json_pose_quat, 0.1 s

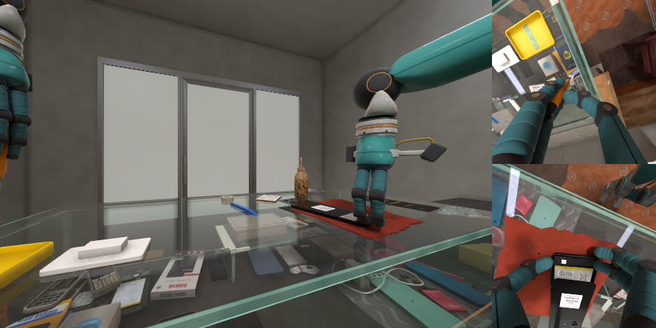R 381 -368 14, 0 1 -100, -37 93 1, 57, tips 0 -38 133, 12 36 136, -12 36 137. L 576 232 143, -6 -5 -100, 50 86 -7, 0, tips 0 -7 136, 12 -22 156, -12 -15 155. Base. Head -22 0. Camera 191 -34 112, 92 -38 0, -38 -92 0
{"right": {"position": [0.381, -0.368, 0.014], "rotation": [0.003, -0.187, 0.982, 0.006], "gripper": 0.057, "thumb": [0.000, -0.038, 0.133], "index": [0.012, 0.036, 0.136], "middle": [-0.012, 0.036, 0.137]}, "left": {"position": [0.576, 0.232, 0.143], "rotation": [0.022, -0.258, -0.965, 0.031], "gripper": 0.000, "thumb": [0.000, -0.007, 0.136], "index": [0.012, -0.022, 0.156], "middle": [-0.012, -0.015, 0.155]}, "base": [0.000, 0.000, 0.000], "head": [-0.391, 0.001]}

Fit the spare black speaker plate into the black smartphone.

{"right": {"position": [0.381, -0.368, 0.013], "gripper": 0.060, "thumb": [0.000, -0.039, 0.137], "index": [0.012, 0.038, 0.139], "middle": [-0.012, 0.040, 0.140]}, "left": {"thumb": [0.000, -0.009, 0.136], "index": [0.012, -0.018, 0.154], "middle": [-0.012, -0.014, 0.155]}}
